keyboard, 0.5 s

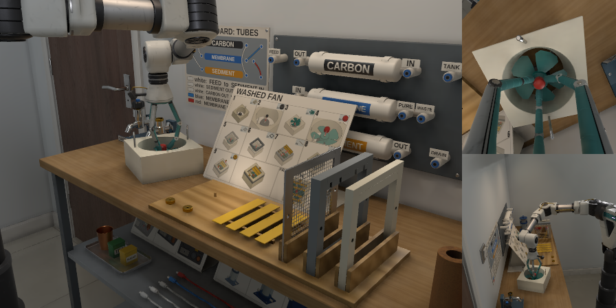R -224 435 1363, 0 100 0, 32 0 95, 26, tips 0 -19 200, 17 10 200, -17 10 199. Base. Camera 513, 0 32 95, 100 1 0

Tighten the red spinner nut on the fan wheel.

> e11 x18 thumb 0 9 -3 index -10 -5 -4 middle 10 -6 -4
